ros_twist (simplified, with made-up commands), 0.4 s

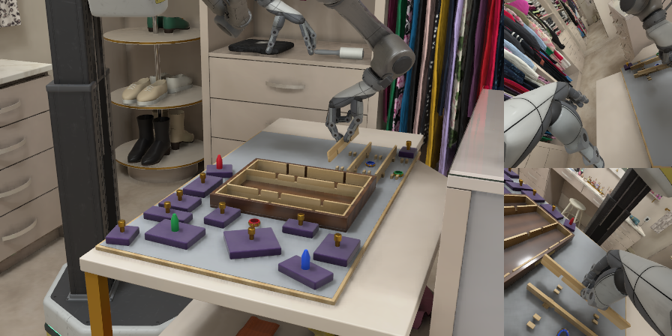R 598 -228 83, 1 -1 -100, -95 32 -1, 0, tips 18 47 132, 24 62 135, 7 61 134, -11 43 71. L 476 106 242, 0 0 -100, -100 0 0, 104, tips 9 10 133, 25 -112 135, 6 -113 135, -11 -113 131. Base. Camera 367 -1716 563, 0 94 -35, 100 0 0

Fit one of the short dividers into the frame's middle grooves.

right_twist: {linear: {x: -0.153, y: -0.205, z: 0.033}, angular: {x: -0.10, y: -0.22, z: 0.00}}
right_gripper: {position: 0.000}
right_thumb: {thumb_x: 0.000, thumb_y: 0.000, thumb_z: 0.000}
right_index: {index_x: 0.000, index_y: 0.000, index_z: 0.000}
right_middle: {middle_x: 0.000, middle_y: 0.000, middle_z: 0.000}
right_ring: {ring_x: 0.000, ring_y: 0.000, ring_z: 0.000}
left_twist: {linear: {x: -0.001, y: -0.002, z: 0.000}, angular: {x: 0.00, y: 0.00, z: 0.00}}
left_gripper: {position: 0.104}
left_thumb: {thumb_x: 0.000, thumb_y: 0.000, thumb_z: 0.000}
left_index: {index_x: 0.000, index_y: 0.000, index_z: 0.000}
left_middle: {middle_x: 0.000, middle_y: 0.000, middle_z: 0.000}
left_ring: {ring_x: 0.000, ring_y: 0.000, ring_z: 0.000}
cmd_vel: {linear: {x: 0.000, y: 0.000}, angular: {z: 0.000}}
